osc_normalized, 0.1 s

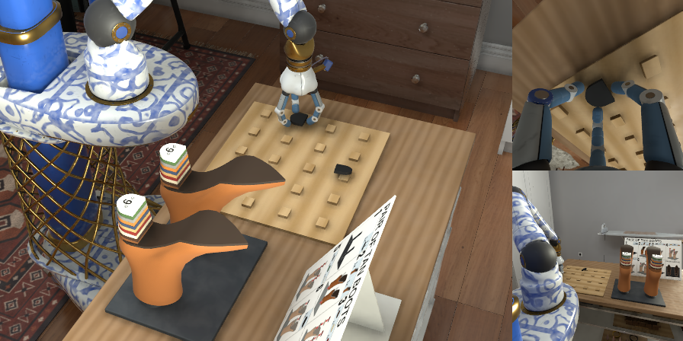R 467 161 27, 0 1 -100, 46 -89 -1, 47, tips 0 -31 146, 27 16 147, -27 16 146. Base. Camera 882 -1193 1100, -27 70 -66, 94 35 -2

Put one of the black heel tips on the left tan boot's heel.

[-0.001, 0.000, -0.003, 0.000, 0.000, 0.000, 0.42, 0.000, 0.022, 0.000, -0.013, -0.010, 0.000, 0.015, -0.007, 0.001, 0.000, 0.000, 0.000]
